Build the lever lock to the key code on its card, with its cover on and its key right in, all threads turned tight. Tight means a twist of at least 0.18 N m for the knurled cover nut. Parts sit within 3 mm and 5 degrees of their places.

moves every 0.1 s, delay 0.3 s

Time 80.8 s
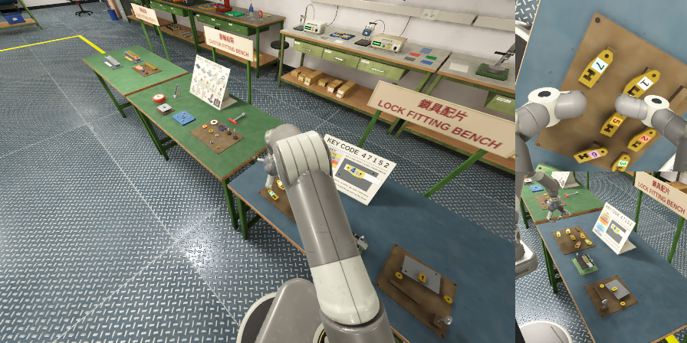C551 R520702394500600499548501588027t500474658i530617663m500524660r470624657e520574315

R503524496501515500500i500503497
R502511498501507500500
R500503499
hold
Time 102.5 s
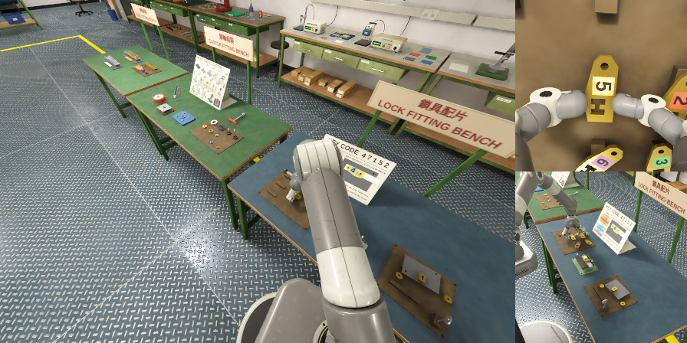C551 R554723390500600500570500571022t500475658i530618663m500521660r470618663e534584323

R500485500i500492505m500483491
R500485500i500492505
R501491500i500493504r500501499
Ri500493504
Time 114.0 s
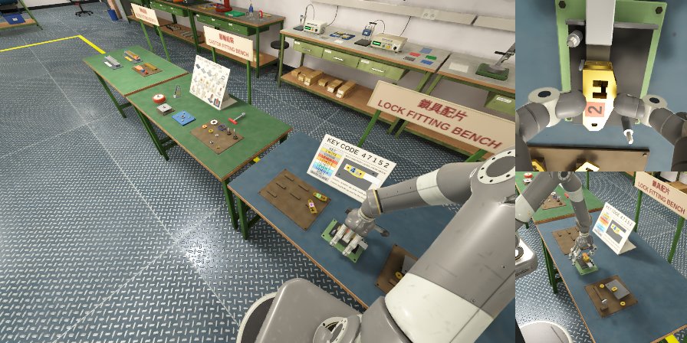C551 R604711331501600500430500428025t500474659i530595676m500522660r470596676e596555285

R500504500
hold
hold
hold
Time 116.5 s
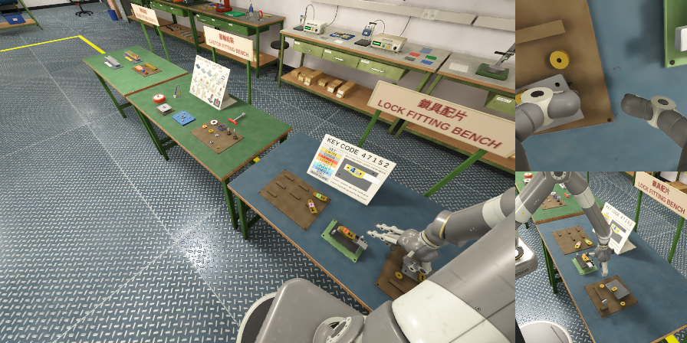C551 R647705301499600500465500594038t500468658i530625657m500529660r470625657e603552273

R532505478499542499500e508512509
R528517481499537500500e514520511
R524528485500530499500e519526509
R515528490500518499500
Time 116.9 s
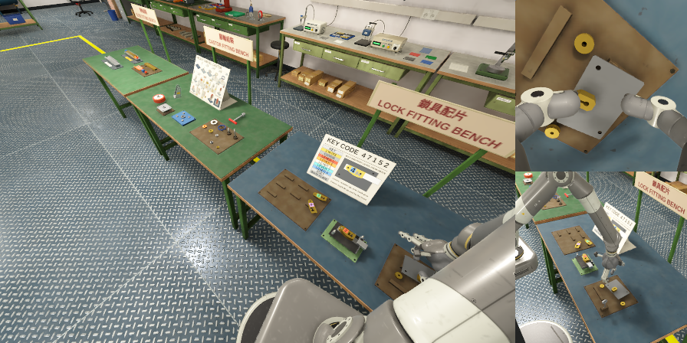C551 R664707290500600500539500592038t500468658i530625657m500529660r470625657e607556275

R506521495500507500500
R500511499
R499504500
hold
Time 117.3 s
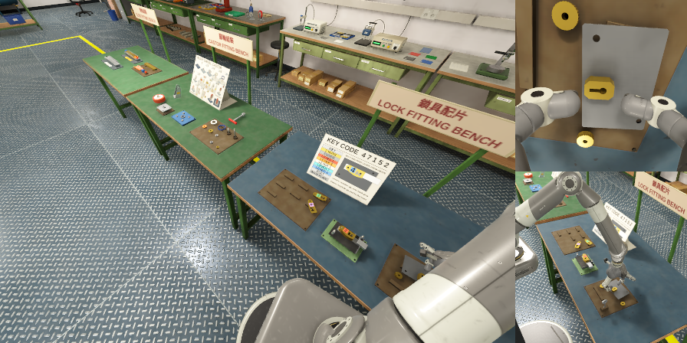C551 R669716286499600500560501580038t500468658i530625657m500529660r470625657e614566278

hold
R500505500
R500510501
R500508501
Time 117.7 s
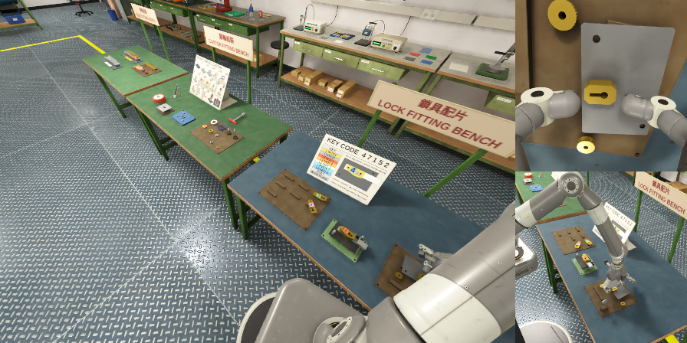C551 R669718286500600500559500580038t500468658i530625657m500529660r470625657e615567278

R501503500
hold
hold
Rt500504500m500496500
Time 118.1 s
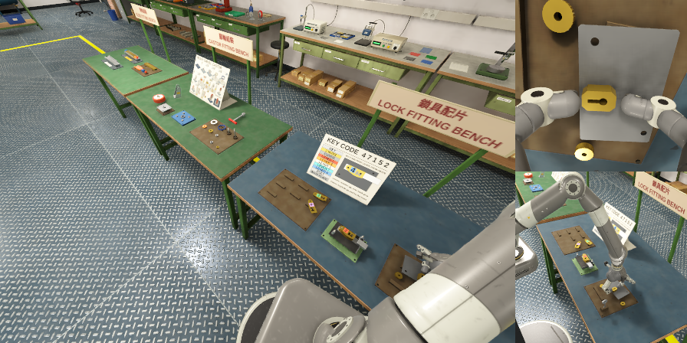C551 R669721286500600500559500581038t500468658i530625657m500529660r470625657e616569278

Rt500505500m500495500
hold
Rt500499500m500495500
Rm500495500
Rt500504498i500497503m500491496r500497502
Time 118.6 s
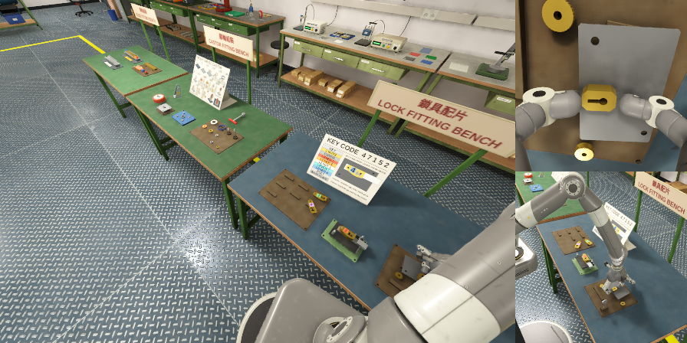C551 R669721286500600500559500581032t500471658i530625657m500526660r470625657e616569278

Rt500512494i500493506m500482490r500493506
Rt500518491i500493506m500476485r500493506
Rt500515493i500492506m500479489r500492506
Rt500518492i500492506m500476487r500492506
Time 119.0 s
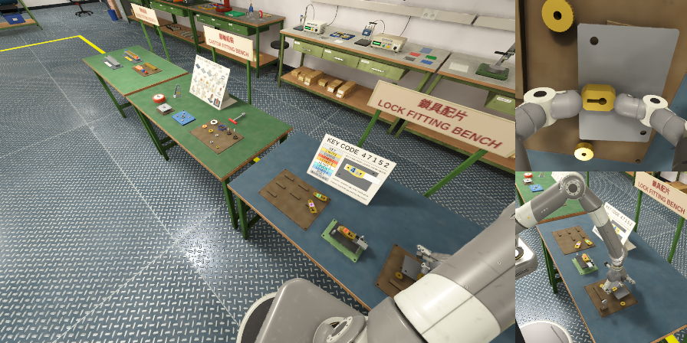C551 R669721286500600500559500581027t500472657i530622659m500521659r470622659e616569278

Ri500492506m500475487r500492506
Rt500519492i500492505m500474486r500492505
Rt500518491i500492505m500473485r500492505
R500500500i500492505r500492505
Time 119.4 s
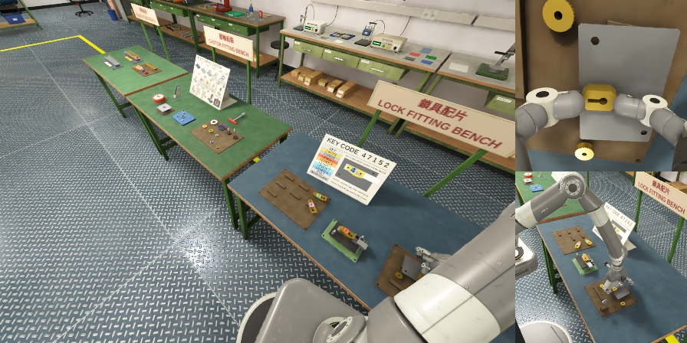C551 R669720286500600500559500581026t500473657i530613667m500522659r470612667e616569278

R500495500i500492505r500492505
R500489500
R500485500
R500484500
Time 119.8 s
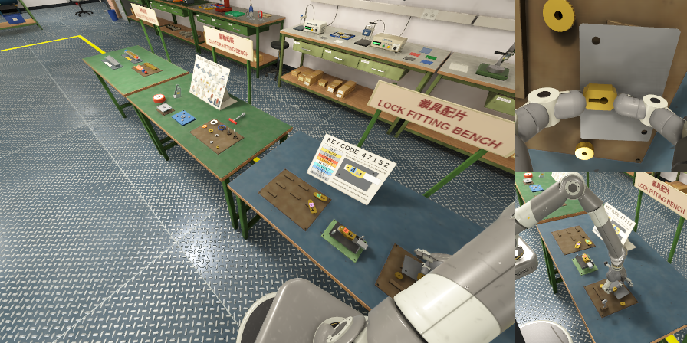C551 R669720286500600500559500581025t500474658i530603673m500522660r470603673e615568278

R499490500
R500496500
hold
hold
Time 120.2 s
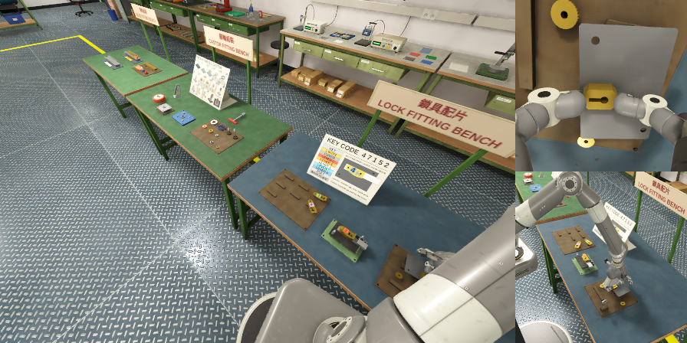C551 R669714286500600500559500581025t500474658i530600675m500522661r470599675e613564277

R497490501
R492480504500501499500
R479472511501502499500i500499500m500472482
R466470518
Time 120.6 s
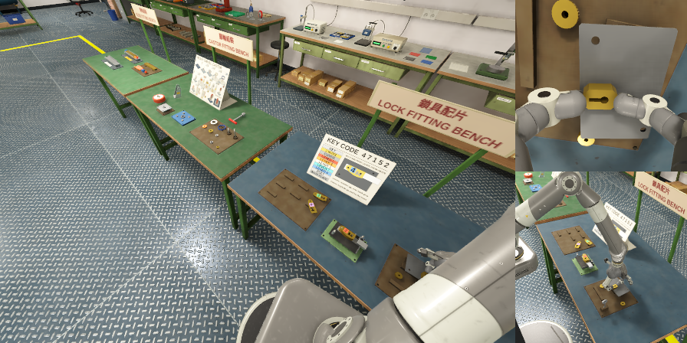C551 R669713286500600500559501581025t500474658i530600675m500522661r470599675e612563277

R456478525501502500500
R449490528500503500500i500497501
R447497529500503500500
R447498529501503500500
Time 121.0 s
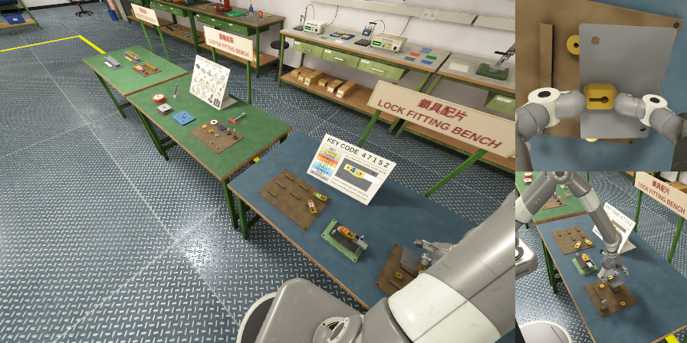C551 R655702294501600501562498579025t500474658i530599675m500522661r470599675e599552278

R446498529501503500500
R446498529501503500500e464492515
R446498529501503500500e463493514
R447499528501502500500e465495511
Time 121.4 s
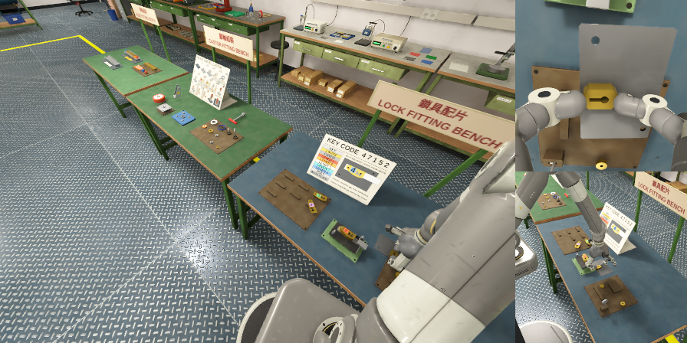C551 R628701309502600502566497575025t500474658i530596676m500522661r470599675e584547284

R451500526501502500500e468497510
R456502524501502500500e472500510
R469509517500502500500e485504511
R484514509e498508511
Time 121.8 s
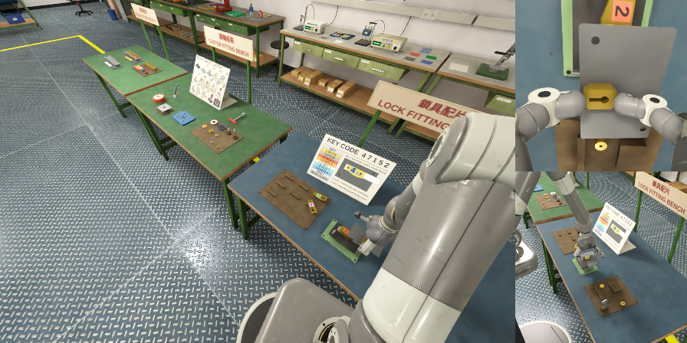C551 R609701320503600503568496573025t500474658i530596676m500522661r470599675e569545290

R495509503501500500500
hold
hold
R500499500
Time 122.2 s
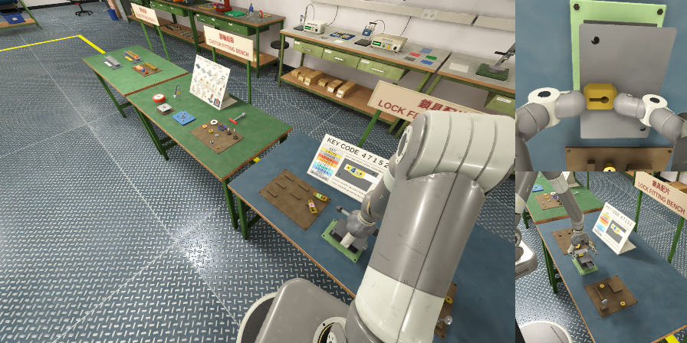C551 R599705325503600503570496571025t500474658i530596676m500522661r470599675e564547294

hold
R501500500501500499500
R500500499502500498500
R500500499
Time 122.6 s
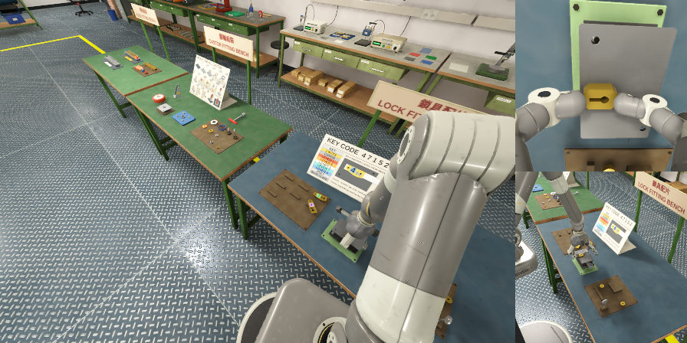C551 R599705325503600504570495572025t500474658i530596676m500522661r470599675e565547294

R500501500
R500502500
R500502500
R500501500
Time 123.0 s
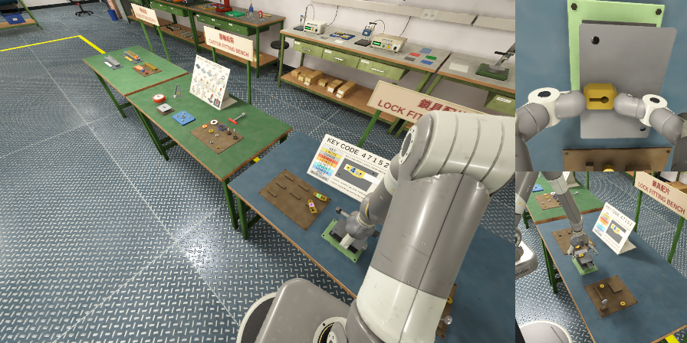C551 R600706325505600505570493571025t500474658i530596676m500522661r470599675e566547294

hold
hold
R500502499
R500505499
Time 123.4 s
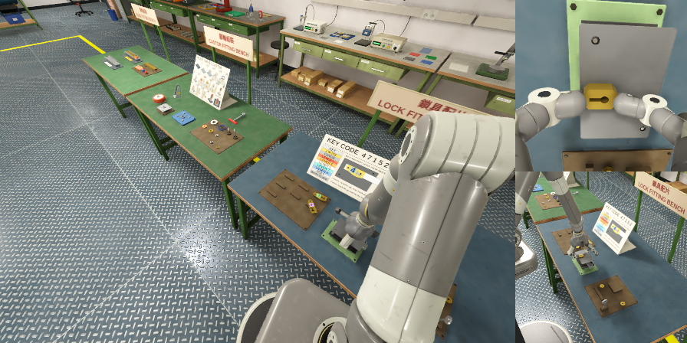C551 R600707325505600505570493571025t500474658i530596676m500522661r470599675e566548294

R500506500
R500506501
R500503500
hold
hold
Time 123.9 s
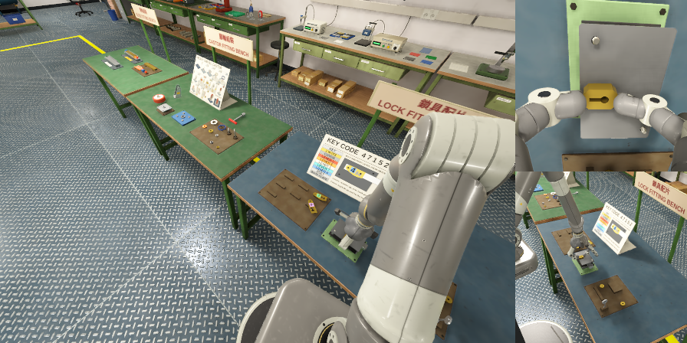C551 R600709325505600505570493571025t500474658i530596676m500522661r470599675e568549296

hold
Rt500509496i500499500m500484492
Rt500500501i500499500m500499500
Rt500498500i500501500m500501500
Rt500497500i500501500m500503500
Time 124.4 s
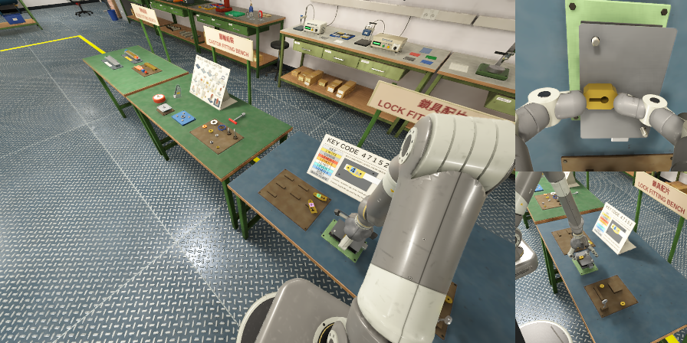C551 R600710325505600505570493571025t500474658i530595676m500522661r470599675e568549296

Rt500496499m500505500
R501499500t500500499m500501500
R505493497t500503500i500512494r500510494
R512487492t500504500i500517490m500498499r500515491
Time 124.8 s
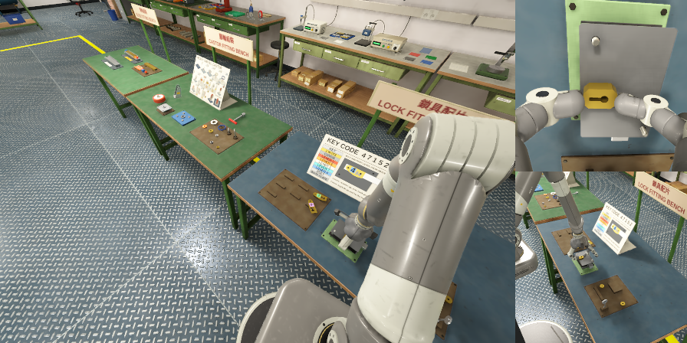C551 R600710325505600505570493571030t500471658i530596676m500525661r470599675e568549296

R527489482i500518489r500515490
R542494473499499501500i500515490r500512491
R550498469t500501500i500512490m500499500
R551499468499499501500i500508493r500507494
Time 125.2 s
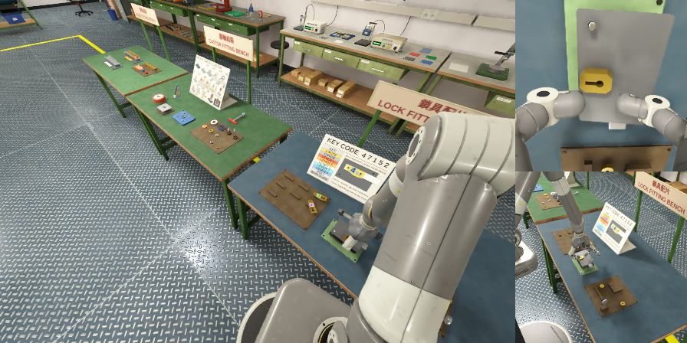C551 R606706321505600505570492571027t500474658i530611668m500524660r470613667e571547292

R550500467499498501500i500505495
R551500467i500503497
R552500467499499500500
R552500467498499501500e526510489
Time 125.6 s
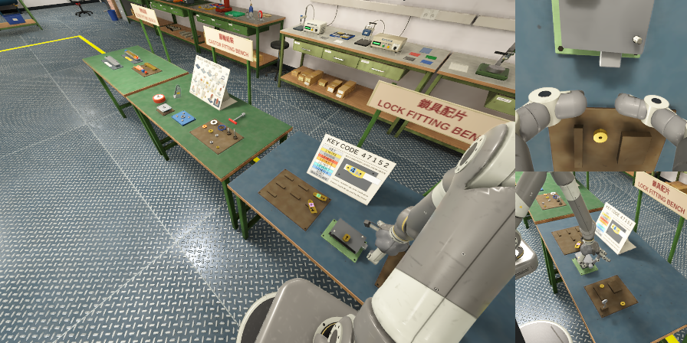C551 R631705305503600504568495574026t500474658i530623658m500523660r470614666e587548283

R551500468i500501500e526512489
R551500468499499500500e527512487
R552499467499499500500
R551501467499499500500
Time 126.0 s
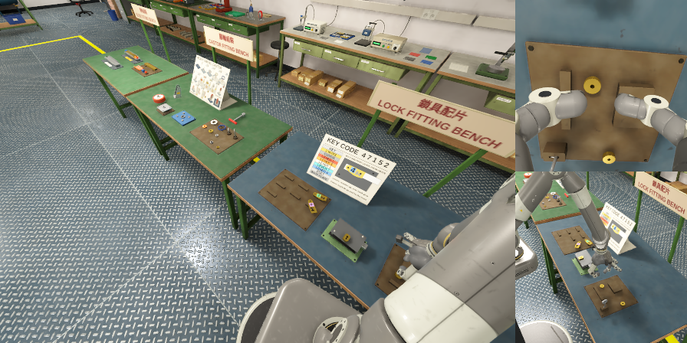C551 R651705292501600502567497574026t500474658i530625656m500523660r470614666e600552277

R549505469499499500500
R546510471499499500500
R538522476499499500500
R528532482
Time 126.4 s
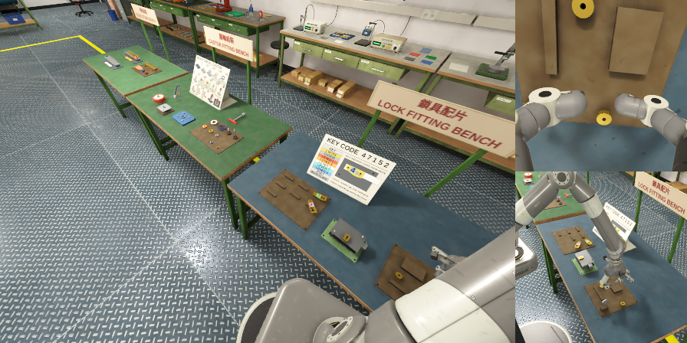C551 R676706275500600501565499576026t500474658i530625657m500523660r470614666e612559270

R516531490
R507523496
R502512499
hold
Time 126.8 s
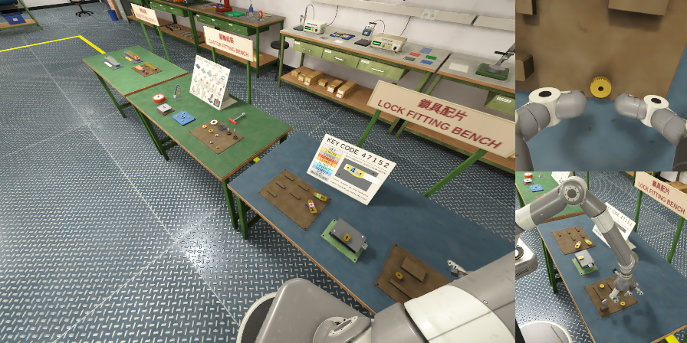C551 R686718268499600500565501576026t500474658i530625657m500523660r470614666e624572266

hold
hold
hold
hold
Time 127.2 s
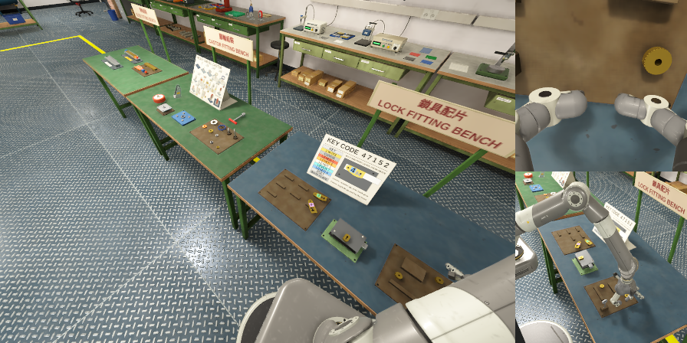C551 R687721268500600500565500576026t500474658i530625657m500523660r470614666e626574266

R500495504
R501490510
R502490522
R503493533
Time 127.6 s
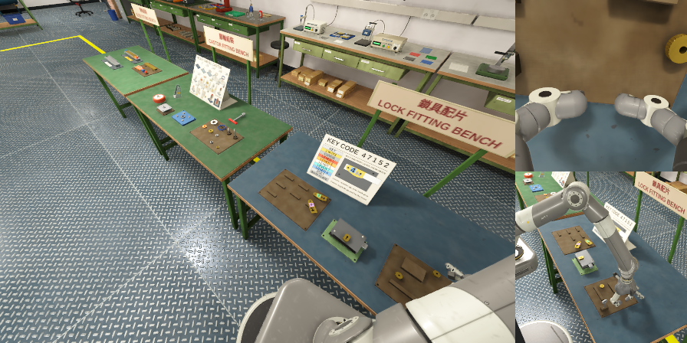C551 R687720269500600500565500576026t500474658i530625657m500523660r470614666e625573267

R504498538
R504503536
R503508523
R502511510
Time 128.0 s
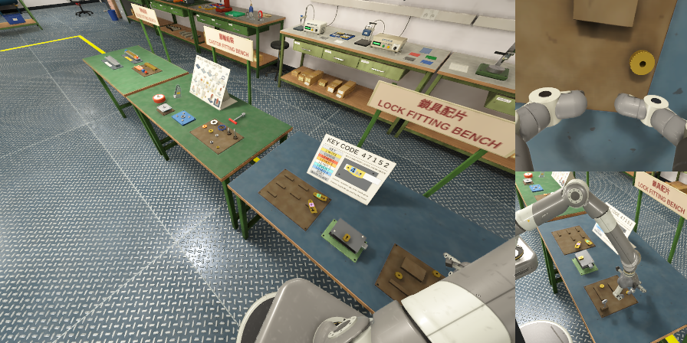C551 R689717282500600500565500576026t500474658i530625657m500523660r470614666e623574273

R500508502
hold
hold
hold
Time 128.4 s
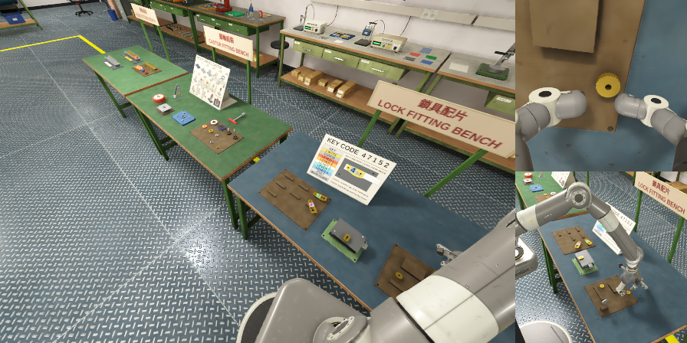C551 R689721288500600500565500576026t500474658i530625657m500523660r470614666e623579277

hold
R501500505
R501500509
R500500507
R500500502
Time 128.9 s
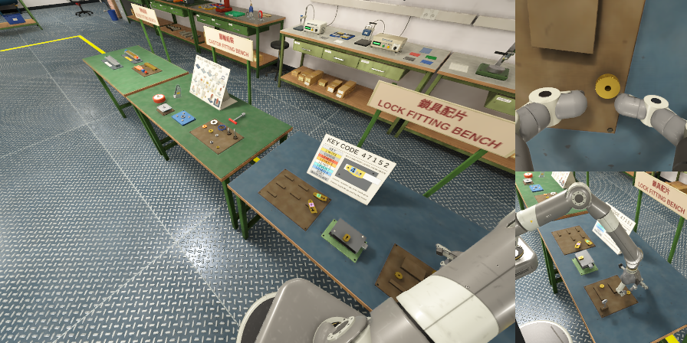C551 R689720288500600500565500576026t500474658i530625657m500523660r470614666e623579277

hold
hold
R500506500
R500510500
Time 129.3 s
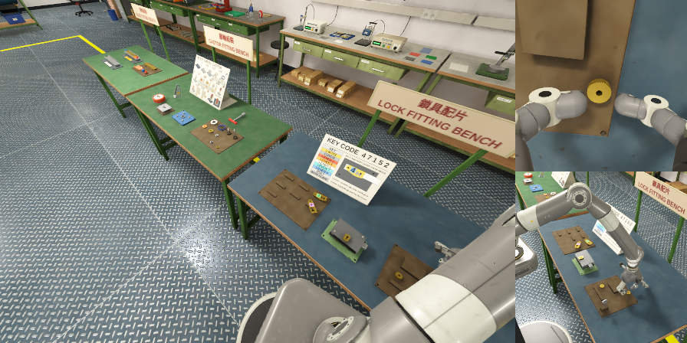C551 R690720291500600500565500576026t500474658i530625657m500523660r470614666e623579278

R500508500
hold
R500501500
Rt500504500m500496500r500510491
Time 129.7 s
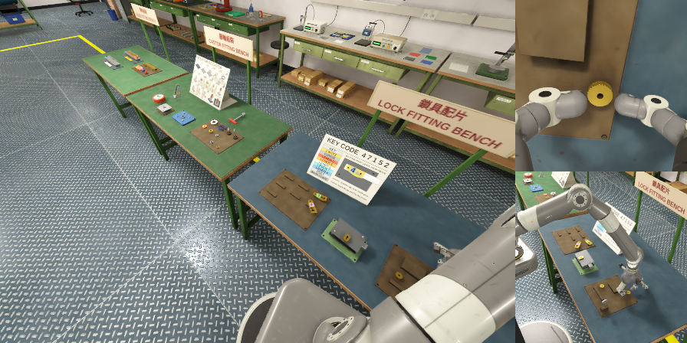C551 R690723291500600500565500576026t500474658i530625657m500523660r470614666e624581278

R500500500t500505500m500495500
Rm500495500
Rt500504500m500495500
Rt500500499m500498499
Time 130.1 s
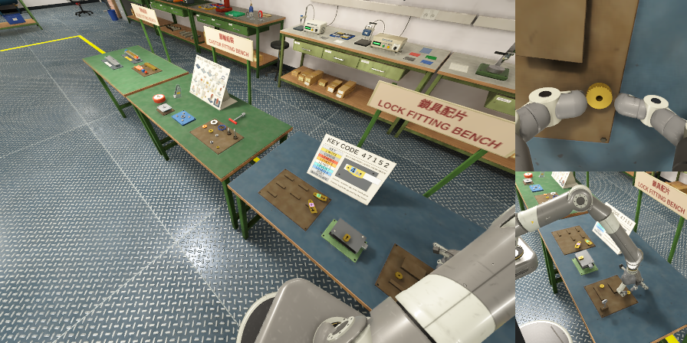C551 R690724291500600500565500576020t500477658i530625657m500520660r470617663e624582278

Rt500503498i500497502m500492496r500503497
Rt500506496i500493506m500487493r500499500
Rt500508495i500492506m500486492r500496503
R500499500t500510495i500492506m500485492r500495504
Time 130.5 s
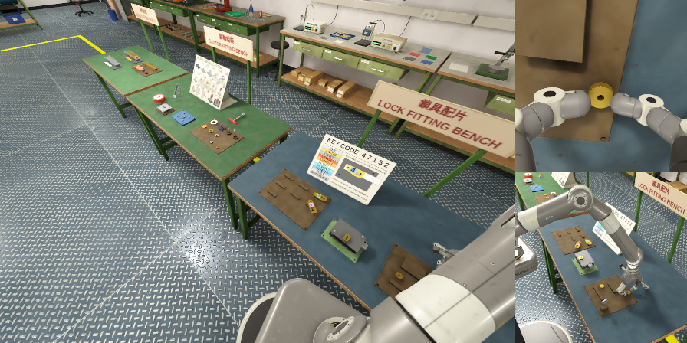C551 R690724291500600500565500576018t500478658i530624658m500519660r470618663e624582278

R500494500i500492506r500497502
R500488500i500492505r500498501
R500485500i500492505r500498501
R500485500i500492505r500496503
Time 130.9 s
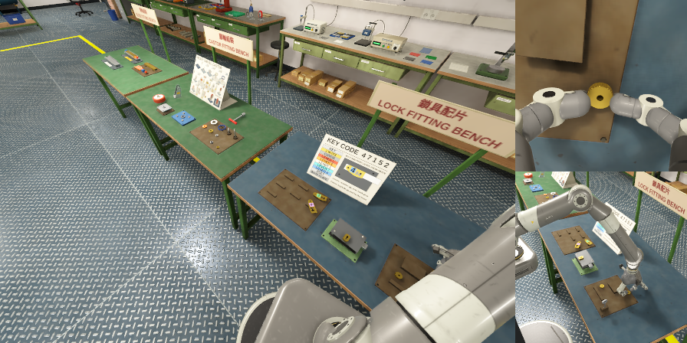C551 R690723291500600500565500576018t500478658i530614665m500519660r470611669e624581278

Ri500492505r500494503
R500497500i500492505r500496503
Ri500492504r500499500
Rr500498501
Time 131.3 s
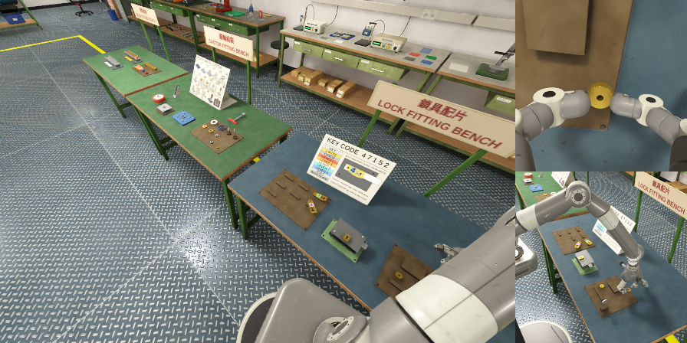C551 R690717291500600500565500576018t500478658i530605671m500519660r470606671e622577278

R499499500i500496502r500502499
R497491501i500497501
R492481503
R480473509
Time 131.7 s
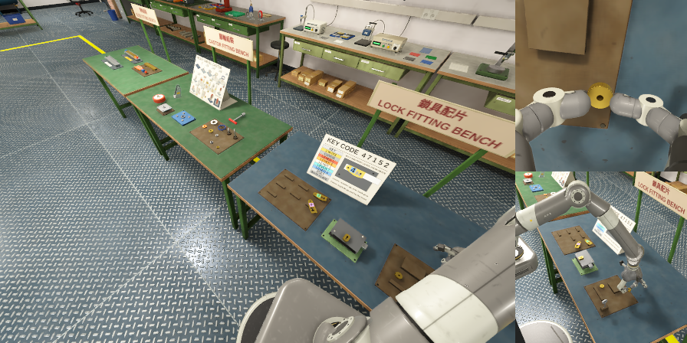C551 R690717291500600500565500576018t500478658i530597675m500519660r470600675e622577278

R467470516e471469509
R455477523e467471513
R448488526e467476514
R446495527e468481514
